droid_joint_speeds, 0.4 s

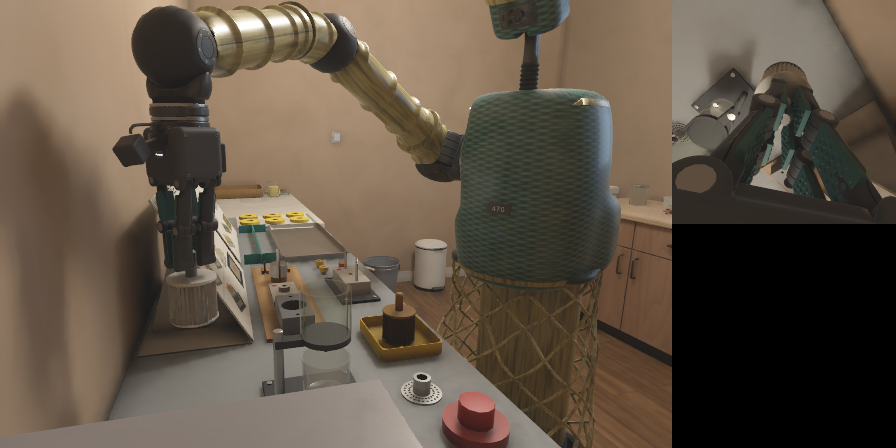R joints 122 6 32 54 -31 -75 22, 972 -101 226, 0 -1 -100, 0 -100 1, 8. Torso joints 604. Base. Camera 1239 356 365, -75 -63 -21, -64 77 0

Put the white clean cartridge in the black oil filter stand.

[0.34, 0.00, 0.06, 0.54, 0.03, 0.13, 0.29, 1.00, 0.000, 0.000, 0.000, 0.000]
